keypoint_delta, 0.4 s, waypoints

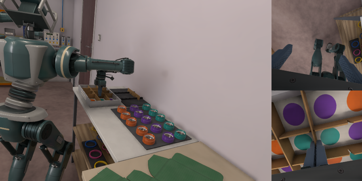R -209 460 1252, 0 100 0, 49 0 -87, 2. L -737 198 1332, 0 100 0, 99 0 -10, 110. Base. Camera 499, 4 30 95, 99 -15 0

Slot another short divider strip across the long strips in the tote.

R501504500489499520511499479 L501500500 B500500500
